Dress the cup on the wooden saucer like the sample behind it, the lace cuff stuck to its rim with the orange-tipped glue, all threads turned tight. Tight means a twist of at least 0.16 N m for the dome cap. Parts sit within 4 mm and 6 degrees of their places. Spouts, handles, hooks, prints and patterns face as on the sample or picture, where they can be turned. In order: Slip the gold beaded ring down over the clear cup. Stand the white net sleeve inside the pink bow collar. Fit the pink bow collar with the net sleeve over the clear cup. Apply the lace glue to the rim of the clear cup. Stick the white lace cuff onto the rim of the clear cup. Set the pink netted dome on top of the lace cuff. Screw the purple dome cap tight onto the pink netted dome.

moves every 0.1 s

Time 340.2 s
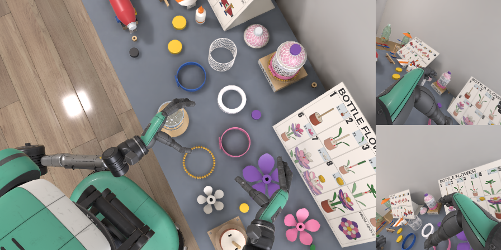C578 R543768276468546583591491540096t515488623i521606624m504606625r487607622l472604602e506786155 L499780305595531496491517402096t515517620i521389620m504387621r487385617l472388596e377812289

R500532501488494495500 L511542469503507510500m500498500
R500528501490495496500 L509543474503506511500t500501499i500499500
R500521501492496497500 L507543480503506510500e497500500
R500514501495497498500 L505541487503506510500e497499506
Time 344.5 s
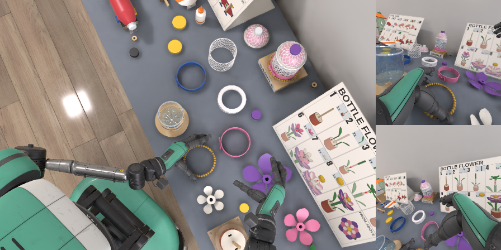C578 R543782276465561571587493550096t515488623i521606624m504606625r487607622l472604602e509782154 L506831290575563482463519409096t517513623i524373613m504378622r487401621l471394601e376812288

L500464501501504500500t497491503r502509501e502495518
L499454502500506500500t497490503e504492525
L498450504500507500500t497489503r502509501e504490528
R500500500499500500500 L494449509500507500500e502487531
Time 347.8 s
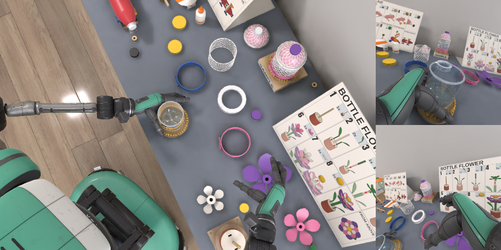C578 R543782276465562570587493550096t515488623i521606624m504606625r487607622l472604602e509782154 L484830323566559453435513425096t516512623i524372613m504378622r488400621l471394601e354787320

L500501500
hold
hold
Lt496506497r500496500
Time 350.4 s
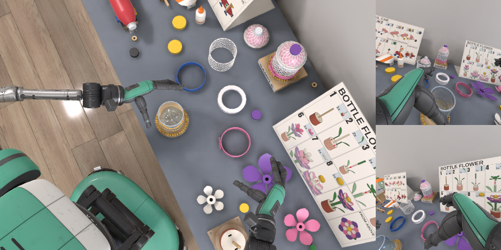C578 R543782276465562570587493550096t515488623i521606624m504606625r487607622l472604602e509782154 L479803327566559453435513425096t511525617i524372612m504378622r487385619l471394601e347771327

L498486501
hold
hold
L506499508500498500500t504487506i498512507m500515503r501508503l501502501
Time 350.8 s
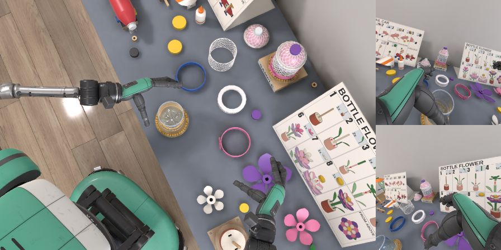C578 R543782276465562570587493550096t515488623i521606624m504606625r487607622l472604602e509782154 L479800327566559453435513425096t511525617i524372612m504378622r487385619l471394601e347769328

L513499516499495500500i497522512
L521499525498491500500
L526500532498489500500r500502500
L529499536498487501500m500501500
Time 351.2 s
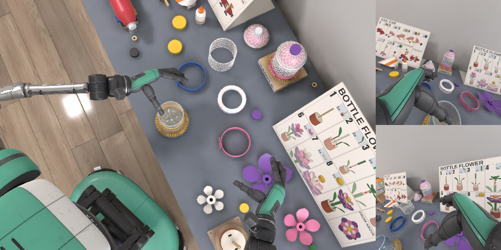C578 R543782276465562570587493550096t515488623i521606624m504606625r487607622l472604602e509782154 L485799335569558458441512420096t515513623i521393624m504393625r488392622l472396602e355776328

L530499538498486501500
L531499539497486500500e539519500
L531500539497486501500e541515501
L531500538498486501500e543512500
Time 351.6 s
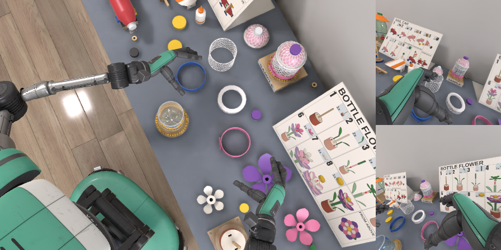C578 R543782276465562570587493550096t515488623i521606624m504606625r487607622l472604602e509782154 L500799353576558470459507409096t515512623i521394624m504393625r488393621l472396602e370784328

L531500538498485501500e545510498
L531501537498485501500
L530504536498486501500
L526508531498486500500
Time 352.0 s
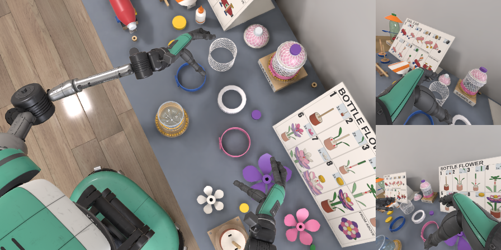C578 R543782276465562570587493550096t515488623i521606624m504606625r487607622l472604602e509782154 L513800369580558483478503403096t515512623i521394624m504393625r488393621l472396602e389787327

L522510526498487500500
L515511518499489501500
L509510511499492501500
L504507505500495500500
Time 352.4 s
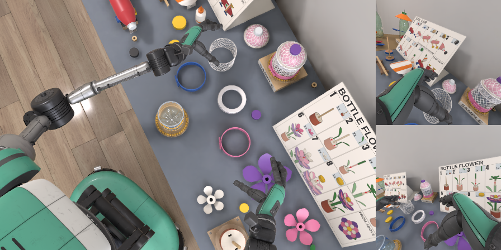C578 R543782276465562570587493550096t515488623i521606624m504606625r487607622l472604602e509782154 L521805377581559494492500400096t515512623i521394624m504393625r488393621l472396602e401788324

hold
hold
L499499501
L500500500
L503503500
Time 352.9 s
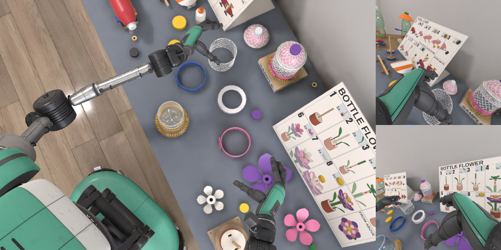C578 R543782276465562570587493550096t515488623i521606624m504606625r487607622l472604602e509782154 L521805378581558496494501400096t515512623i521394624m504393625r488393621l472396602e402788323

L507508499499500500500
L509513500
L509517499
L507520499500499501500e508500496
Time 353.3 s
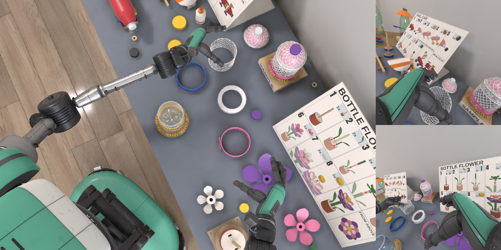C578 R543782276465562570587493550096t515488623i521606624m504606625r487607622l472604602e509782154 L524811377581558495494500400096t515512623i521394624m504393625r488393621l472396602e406788321

L504521499
L502519500
L500517500
L500511500
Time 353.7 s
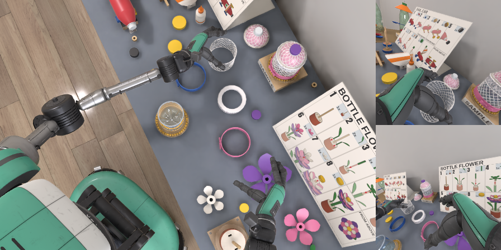C578 R543782276465562570587493550096t515488623i521606624m504606625r487607622l472604602e509782154 L525819377581559496495500400096t515512623i521394624m504393625r488393621l472396602e408789319

L499507500
L500503500
hold
hold
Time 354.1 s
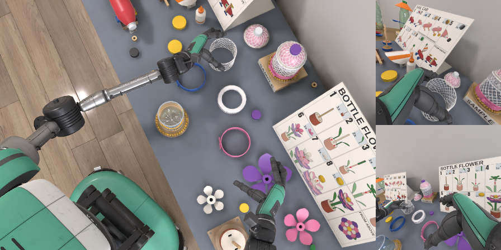C578 R543782276465562570587493550096t515488623i521606624m504606625r487607622l472604602e509782154 L525821377581559496495500400096t515512623i521394624m504393625r488393621l472396602e408789319

hold
Lt500498501i500503501m500503500r500503500
Lt500493501i500508501m500508500r500508500l500504502
Lt500489501i500511501m500512500r500511500l500507504
Lt500494501i500505500m500505500r500505500
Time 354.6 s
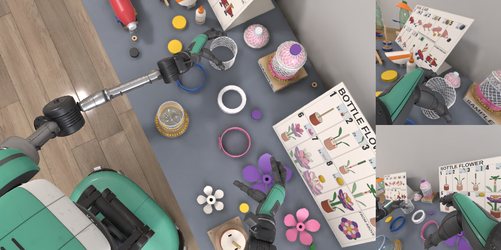C578 R543782276465562570587493550096t515488623i521606624m504606625r487607622l472604602e509782154 L525821377581559496495500400094t515509623i521400625m504400625r488401621l472399604e408789319

Lt500498502i500502501m500500501r500505500l500504502
Lt500492504i500504502m500501501r500501500l501504502
Lt499488503i500507501m500504500
Lt499488503i500508502r500502500
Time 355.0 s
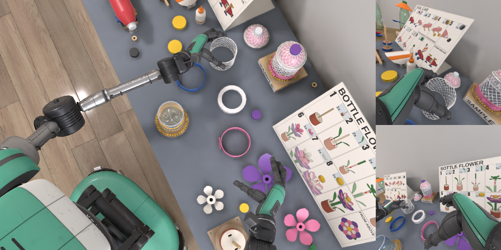C578 R543782276465562570587493550096t515488623i521606624m504606625r487607622l472604602e509782154 L525821377581559496495500400087t515504625i521402625m504402625r488403621l473405607e408789319

Lt499491502i500508501m500503500
Li500508501m500504500
L500499500
L500495499t500490502
L500488498500501500500
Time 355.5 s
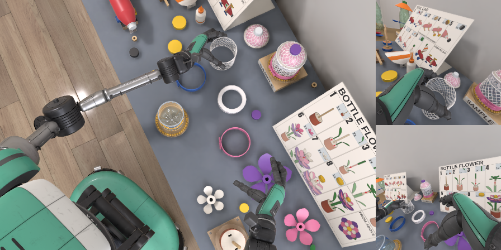C578 R543782276465562570587493550096t515488623i521606624m504606625r487607622l472604602e509782154 L525820377580559496495500400088t515505625i521402625m504402625r488404621l473405607e408789319

L501479492
L502473484500502500500
L504474471500503500500
L506478461500503500500e493506497
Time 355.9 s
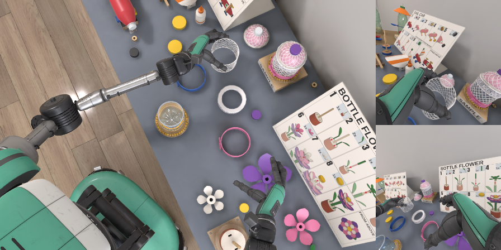C578 R543782276465562570587493550096t515488623i521606624m504606625r487607622l472604602e509782154 L526810371580559494492500400087t515505625i521402625m504402625r488404621l473405607e406790320

L507486453500503500500e495509494
L507492450500503500500t500492501i499507501r500502501e497511490
L508497448500504500500e500512487
L508498448500504499500e502511485
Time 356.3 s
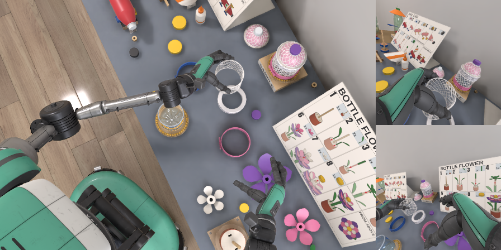C578 R543782276465562570587493550096t515488623i521606624m504606625r487607622l472604602e509782154 L528807353580559491489500401086t515504625i521403625m504403625r488405622l473405607e404794316

L508499447499504499500t500491501i500507501m500504500l500501501e503511485
L508499448500503500500e505510484
L508500448500503500500e506510484
L508500448500504500500
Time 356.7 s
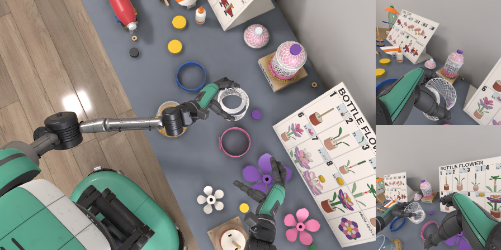C578 R543782276465562570587493550096t515488623i521606624m504606625r487607622l472604602e509782154 L532806328580559487484500401085t515504625i521404625m504404625r488405622l473407608e406798309

L507501450500504500500
L507503454500503500500
L505506463500503500500
L504509474499503500500
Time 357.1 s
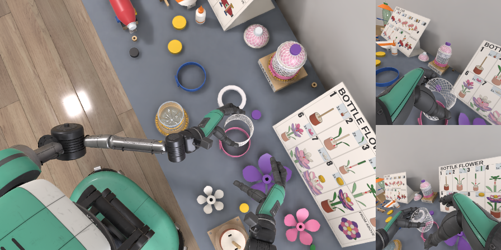C578 R543782276465562570587493550096t515488623i521606624m504606625r487607622l472604602e509782154 L534807311579559484480500402085t515504625i521404625m504404625r488405622l473407608e409802302

L502510486e500502496
L501509493500501500500
L500505498
L500502500
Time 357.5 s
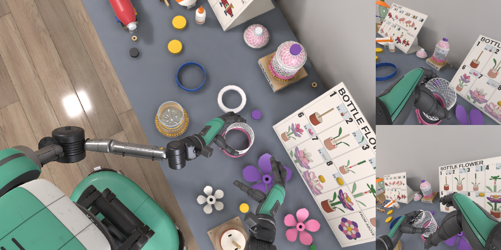C578 R543782276465562570587493550096t515488623i521606624m504606625r487607622l472604602e509782154 L534811305579559482477500403085t515504625i521404625m504404625r488405622l473407608e409803300

hold
hold
L498502500499500497500
L496505500498500495500
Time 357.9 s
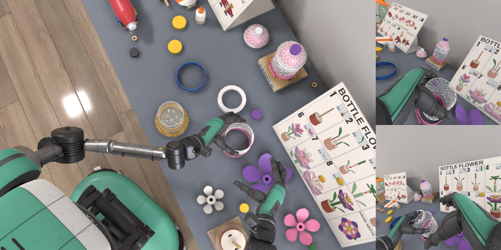C578 R543782276465562570587493550096t515488623i521606624m504606625r487607622l472604602e509782154 L534812305580557481477499403085t515504625i521404625m504404625r488405622l473407608e408803300

L494508500498500494500
L495509501498500494500
L496508500
L497506500
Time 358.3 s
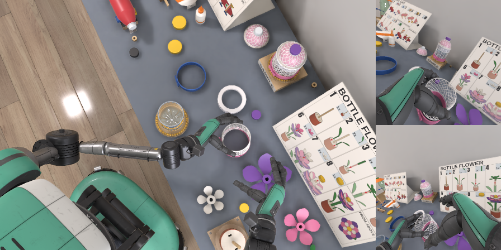C578 R543782276465562570587493550096t515488623i521606624m504606625r487607622l472604602e509782154 L532815305584551480477498403085t515504625i521404625m504404625r488405622l473407608e404805299

L499503500501500502500
L501502500501500505500
L503501499501500507500
L504502499502500508500
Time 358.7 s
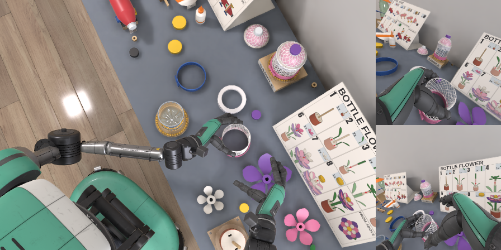C578 R543782276465562570587493550096t515488623i521606624m504606625r487607622l472604602e509782154 L533816305580557481477498403085t515504625i521404625m504404625r488405622l473407608e405805299

L504504499502500507500
L504505499501500505500
L502507499
L501507499e500499502
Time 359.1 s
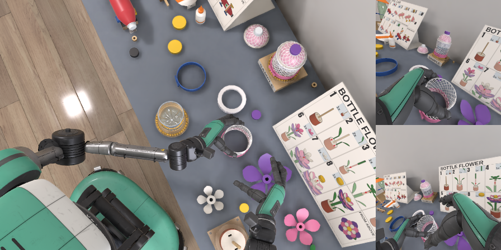C578 R543782276465562570587493550096t515488623i521606624m504606625r487607622l472604602e509782154 L534819304576562481477498403085t515504625i521404625m504404625r488405622l473407608e408804299

L500507500
L500504500
L500502500i500507501m500503501r500500499
hold
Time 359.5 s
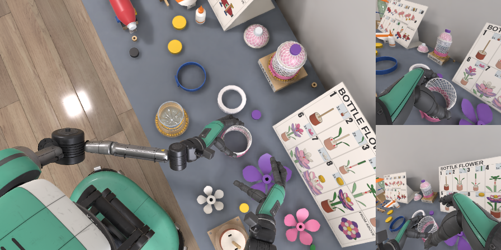C578 R543782276465562570587493550096t515488623i521606624m504606625r487607622l472604602e509782154 L534821304576562481477498403085t515504625i521404626m504404626r488405621l473407608e408803299

hold
Lt499493501i500505501r500501500
Lt500498500i500502500m500501500
Lt500501500i500499500m500499500r500499500
Li500498500m500498500r500498500l500498500
Lt500501500i500498500m500497500r500497500l500498499
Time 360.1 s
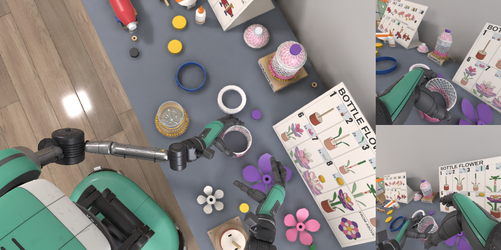C578 R543782276465562570587493550096t515488623i521606624m504606625r487607622l472604602e509782154 L534821304576562481477498403089t515506624i521402625m504403626r488405621l473406607e408803299

Lt500502500i500498500m500497500r500497500l500497499
Lt500505499i500495500m500494500r500493500l500494497
Lt501510496i500489496m500489497r500486498l499488494
Lt500514493i500485493m500485493r500483495l499483489
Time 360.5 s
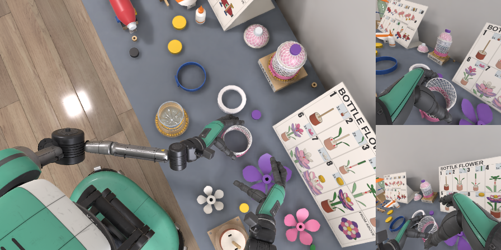C578 R543782276465562570587493550096t515488623i521606624m504606625r487607622l472604602e509782154 L534821304576562481477498403096t515512623i521396624m504395625r488395621l473401605e408803299

Lt500511494m500488494r500487494
Li500493496l500492495
hold
L500499500l499496497
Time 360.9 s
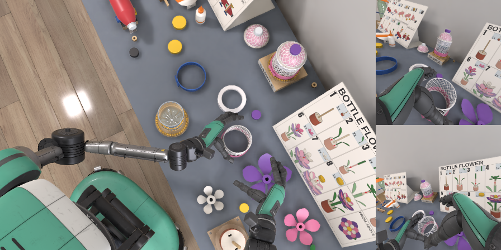C578 R543782276465562570587493550096t515488623i521606624m504606625r487607622l472604602e509782154 L534821304576562481477498403096t515522617i521384618m504383619r487383615l473388597e408803299

L499497501
L498494501501499499500
L497492501503499498500
L497492501505498497500
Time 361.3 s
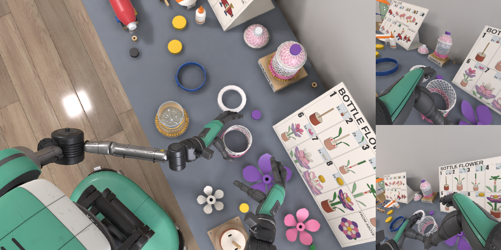C578 R543782276465562570587493550096t515488623i521606624m504606625r487607622l472604602e509782154 L534818305577561483478500402096t515522617i521384618m504383619r487382615l472386595e408804299

L497493501508498496500
L498495500510498495500
L498497499510499495500
L499498499508499496500
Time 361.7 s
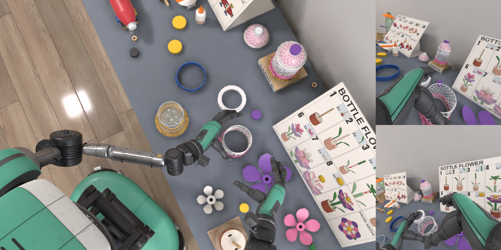C578 R543782276465562570587493550096t515488623i521606624m504606625r487607622l472604602e509782154 L533816305581558493481514403096t515522617i521384618m504383619r487382615l472386595e406805298

hold
hold
hold
L500505500501500500500
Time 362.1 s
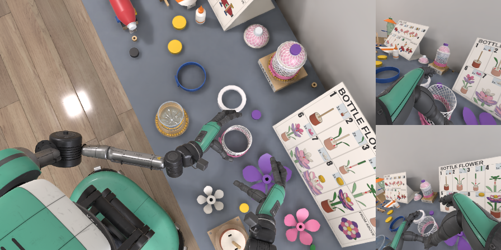C578 R543782276465562570587493550096t515488623i521606624m504606625r487607622l472604602e509782154 L533816305582557495482518403096t515522617i521384618m504383619r487382615l472386595e406805297

L501511500
L502519500e500501498
L502524500500500499500e500501498
L503525500
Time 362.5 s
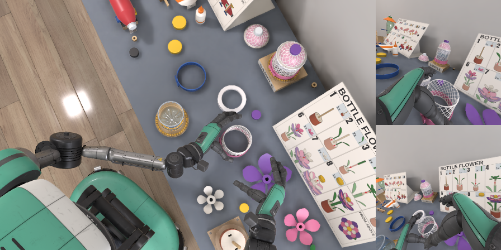C578 R543782276465562570587493550096t515488623i521606624m504606625r487607622l472604602e509782154 L533822306582557496482519403096t515522617i521384618m504383619r487382615l472386595e405806296

L503523500
L504516500
L503510499
L502504500
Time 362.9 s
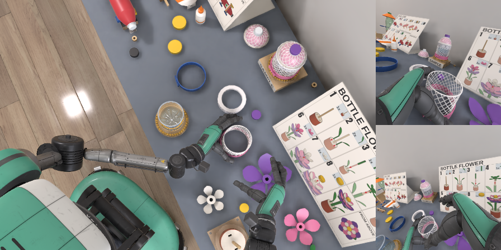C578 R543782276465562570587493550096t515488623i521606624m504606625r487607622l472604602e509782154 L535830305583556496482519403096t515522617i521384618m504383619r487382615l472386595e407806294

hold
hold
L500500500
Lt492500500i501501501m500505504r499504504
Lt492493503i503489494m500512503r499512504
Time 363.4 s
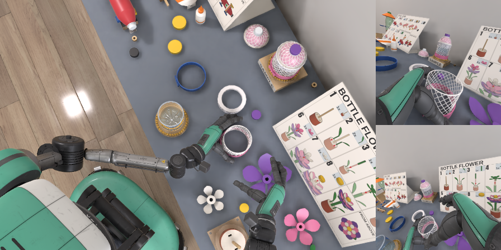C578 R543782276465562570587493550096t515488623i521606624m504606625r487607622l472604602e509782154 L535831305583556496482519403096t513523617i522384618m504384620r487383616l472386595e407806294

Lt495485506m500513503r500512504
Lt499490504i502489493m500513502r500512503
Lt501494502i501492495m500510502r501512502
Lt501497501i501494496m500510502r501512502
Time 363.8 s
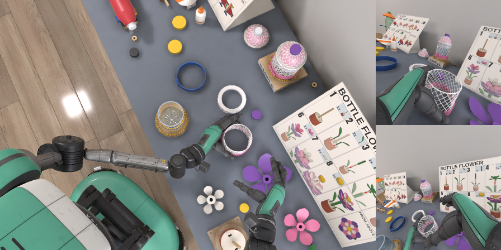C578 R543782276465562570587493550096t515488623i521606624m504606625r487607622l472604602e509782154 L535831305583556496482519403096t508511622i525369610m504401624r487400621l472386595e407806294

Li500497497m500507501r500509501
Lt500499500i500499499m500506501
Lt501500500i500497498m500508501r500506500
Lt502499500m500509500r500506499
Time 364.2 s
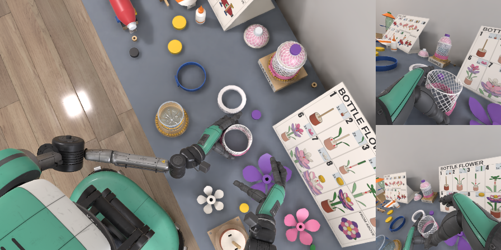C578 R543782276465562570587493550096t515488623i521606624m504606625r487607622l472604602e509782154 L535831305583556496482519403096t509512622i525367608m504407626r487408622l472386595e407806294

Lt503497501i500498498m500509499r500506499
Lt504495502i500501501
Lt504494502i500501501m500505499r500502500
Lt504494502m500502500r501499501
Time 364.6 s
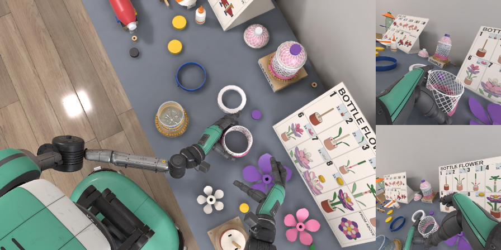C578 R543782276465562570587493550096t515488623i521606624m504606625r487607622l472604602e509782154 L535831305583556496482519404096t514514622i525366607m504411625r487411621l472386595e407806294

L500500500
L500495500
L500489500500499500500t501487502m499497500r499498500
L500477500500498500500t501486503m499496500
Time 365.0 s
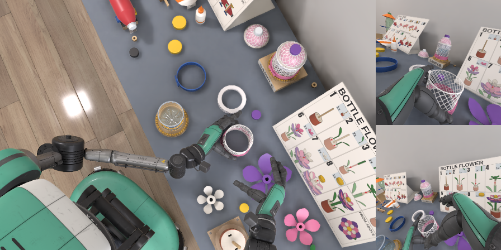C578 R543782276465562570587493550096t515488623i521606624m504606625r487607622l472604602e509782154 L535829305583556496483519403096t517510623i525366607m504408625r488409622l472386595e407806294

L499466499500497500500t501485503m499497500r499498499e503497503
L495457500500495500500t501486502m499502500r500502499e504497504
L491453502500493500500t500490502m500508501r501506499e503497503
L483455504500493500500t499494501r502511500e499499503
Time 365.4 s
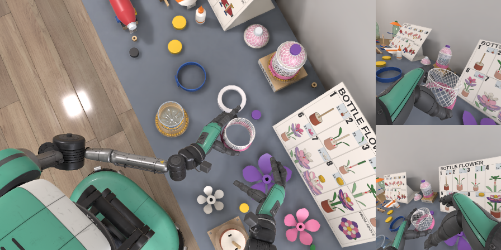C578 R543782276465562570587493550096t515488623i521606624m504606625r487607622l472604602e509782154 L533813306583556502489519402096t519503625i525366607m503403625r486405620l471386595e408805295

L475458507500493500500e493501504
L466468511500493500500e484504506
L460476514500493500500e477505506
L455485516500493500500e470506506
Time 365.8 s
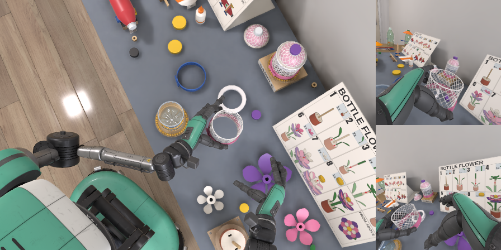C578 R543782276465562570587493550096t515488623i521606624m504606625r487607622l472604602e509782154 L523799310582556509498519402096t519507624i525366607m503406626r487408621l471386595e402806298

L452491516500493500500e465505506
L450495517500493500500e462504506
L451497517500493500500e460502505
L453499517500493500500e461501504
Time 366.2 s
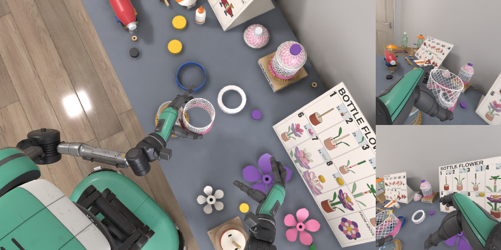C578 R543782276465562570587493550096t515488623i521606624m504606625r487607622l472604602e509782154 L500795318581556518508518402096t519507624i525366607m503406626r487408621l471386595e387808300

L456501516501493500500e463499502
L464505513501493500500e468498500
L474508509500494500500e476498499
L485509505500496500500
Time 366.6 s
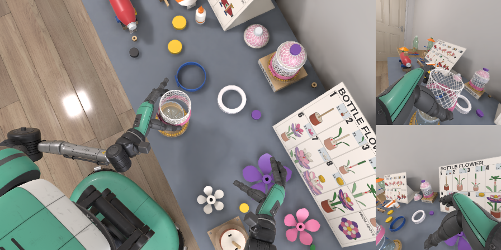C578 R543782276465562570587493550096t515488623i521606624m504606625r487607622l472604602e509782154 L485797324579556525517519403096t519507624i525366607m503406626r487408621l471386595e374807301

L493509502
L498506501
hold
hold
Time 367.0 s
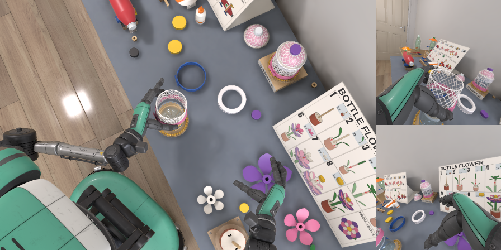C578 R543782276465562570587493550096t515488623i521606624m504606625r487607622l472604602e509782154 L483799324579556526519519404096t519507624i525366607m503406626r487408621l471386595e371807300

hold
L498502499502500497500
L496504498504500493500
L494507497506501490500
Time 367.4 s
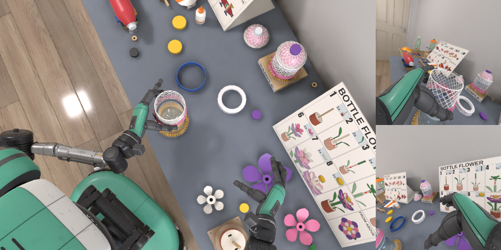C578 R543782276465562570587493550096t515488623i521606624m504606625r487607622l472604602e509782154 L482800324582550528520521404096t519507624i525366607m503406626r487408621l471386595e369807300

L494509497507501489500
L496509497505501492500
L499508498502501495500
L502506500500501499500
